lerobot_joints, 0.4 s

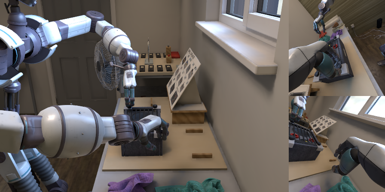R joints 88 76 -99 113 129 -11 -55, 631 -267 1036, 32 35 -88, 59 66 47, 36, tips 21 29 153, 34 86 155, 9 86 154. L joints 113 64 -121 124 105 -36 -34, 494 166 1023, 0 -2 -100, -18 98 -2, 29, tips 21 -33 153, 34 -82 155, 9 -83 154. Torso joints 551. Base. Camera 607 -1193 1588, -2 93 -37, 100 1 -3
{"right_j1.pos": 87.9, "right_j2.pos": 76.2, "right_j3.pos": -98.9, "right_j4.pos": 112.9, "right_j5.pos": 129.4, "right_j6.pos": -10.7, "right_j7.pos": -54.8, "right_grip.pos": 31, "right_thumb_x.pos": 21.0, "right_thumb_y.pos": 29.5, "right_thumb_z.pos": 153.0, "right_index_x.pos": 33.6, "right_index_y.pos": 86.3, "right_index_z.pos": 154.8, "right_middle_x.pos": 9.2, "right_middle_y.pos": 86.1, "right_middle_z.pos": 154.4, "left_j1.pos": 113.3, "left_j2.pos": 64.0, "left_j3.pos": -121.5, "left_j4.pos": 123.9, "left_j5.pos": 104.9, "left_j6.pos": -35.6, "left_j7.pos": -34.1, "left_grip.pos": 24, "left_thumb_x.pos": 21.2, "left_thumb_y.pos": -33.0, "left_thumb_z.pos": 152.8, "left_index_x.pos": 33.6, "left_index_y.pos": -82.2, "left_index_z.pos": 154.7, "left_middle_x.pos": 8.7, "left_middle_y.pos": -82.5, "left_middle_z.pos": 154.1, "t1.pos": 550.9, "forward.pos": 0.0, "left.pos": 0.0, "turn_left.pos": 0.0}

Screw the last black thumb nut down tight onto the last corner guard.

{"right_j1.pos": 88.1, "right_j2.pos": 76.3, "right_j3.pos": -99.0, "right_j4.pos": 112.9, "right_j5.pos": 129.3, "right_j6.pos": -10.7, "right_j7.pos": -54.6, "right_grip.pos": 31, "right_thumb_x.pos": 21.2, "right_thumb_y.pos": 28.8, "right_thumb_z.pos": 153.2, "right_index_x.pos": 33.8, "right_index_y.pos": 87.1, "right_index_z.pos": 154.8, "right_middle_x.pos": 9.2, "right_middle_y.pos": 86.6, "right_middle_z.pos": 155.1, "left_j1.pos": 113.2, "left_j2.pos": 66.5, "left_j3.pos": -121.7, "left_j4.pos": 129.3, "left_j5.pos": 81.0, "left_j6.pos": -32.5, "left_j7.pos": -1.5, "left_grip.pos": 24, "left_thumb_x.pos": 21.3, "left_thumb_y.pos": -33.1, "left_thumb_z.pos": 152.8, "left_index_x.pos": 33.5, "left_index_y.pos": -82.9, "left_index_z.pos": 154.3, "left_middle_x.pos": 8.7, "left_middle_y.pos": -83.0, "left_middle_z.pos": 153.5, "t1.pos": 550.4, "forward.pos": -0.2, "left.pos": 0.1, "turn_left.pos": 0.0}
